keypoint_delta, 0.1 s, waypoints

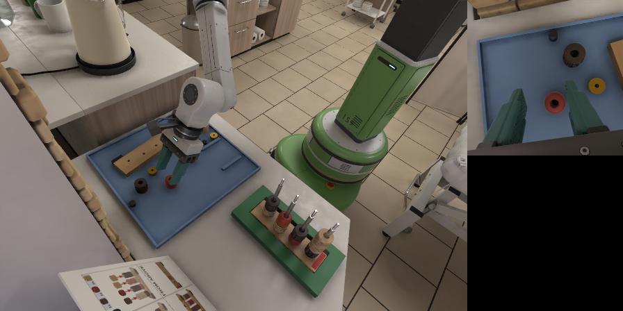R -109 560 391, -35 87 -35, -71 0 71, 48. Base. Camera 1366, 8 77 64, 99 -11 0

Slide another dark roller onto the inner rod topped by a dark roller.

R425509496498500499498500500 B500500500
